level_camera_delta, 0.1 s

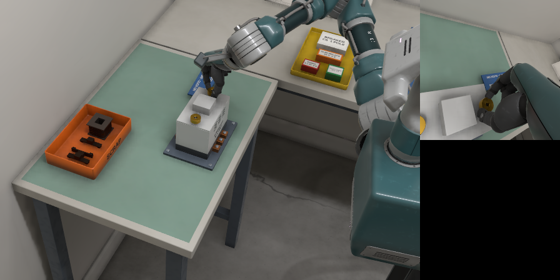R 63 852 1024, -1 100 -1, -46 0 89, 9, tips 18 30 124, 17 63 125, 7 45 62, -10 43 56, -22 42 51. Base. Camera 977, 5 71 70, 100 -7 0

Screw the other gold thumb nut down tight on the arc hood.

R501500502500557499491t499515496i502486495m500500500r500499500l501500500 B500500500
